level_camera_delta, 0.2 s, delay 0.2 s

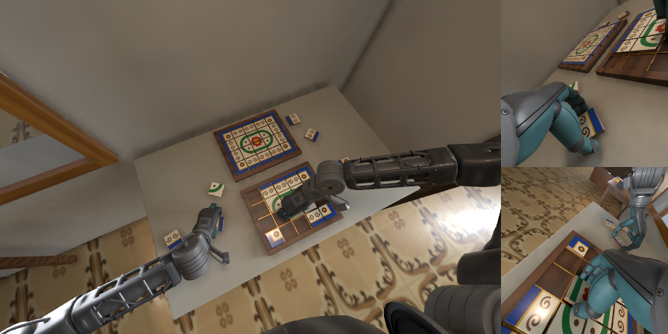R 156 699 129, 15 99 5, -89 15 -42, 46, tips 15 15 124, 24 77 126, 6 77 125, -10 42 57. L -124 717 87, -1 100 2, -6 1 -100, 58, tips 15 -10 124, 24 -83 125, 6 -83 125, -10 -40 66. Base. Head -19 67. Camera 733, 0 92 39, 100 0 0

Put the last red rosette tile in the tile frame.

R500500500500500500501t500499500i501501500m500501499r500500500 L500500500500500500489t499494500i500506500m500506500r500500500 B500500500
